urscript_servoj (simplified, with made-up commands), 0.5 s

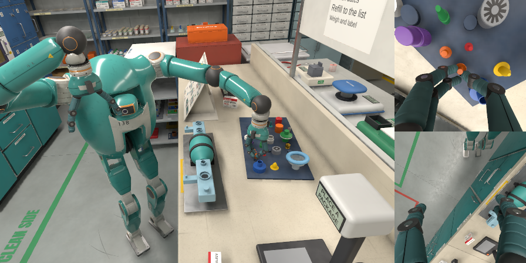R joints 104 70 -52 104 116 -114 -24, 384 -214 324, 0 0 -100, 0 100 0, 126, tips 0 -75 146, 12 74 147, -12 74 147. L joints 86 44 -72 42 -90 87 20, 622 308 37, -1 0 -100, 100 8 -1, 1, tips 0 10 145, 12 -12 147, -12 -4 145. Torso joints 482. Base. Camera 1110 -392 694, -66 52 -54, 65 76 -5
right: servoj([1.8117, 1.2150, -0.9136, 1.8124, 2.0198, -1.9975, -0.4189])
right: rq_move(0)
right: set_thumb([0.000, -0.075, 0.146])
right: set_index([0.012, 0.074, 0.147])
right: set_middle([-0.012, 0.074, 0.147])
left: servoj([1.4997, 0.7658, -1.2484, 0.7253, -1.5766, 1.5101, 0.3443])
left: rq_move(252)
left: set_thumb([0.000, 0.010, 0.145])
left: set_index([0.012, -0.012, 0.147])
left: set_middle([-0.012, -0.004, 0.145])
set_torso([0.482])
set_base([0.000, 0.000, 0.0000])

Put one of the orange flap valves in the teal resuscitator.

left: servoj([1.5733, 0.8815, -1.2198, 1.0972, -1.5395, 1.6202, 0.6285])
left: rq_move(255)
left: set_thumb([0.000, 0.007, 0.143])
left: set_index([0.012, -0.007, 0.145])
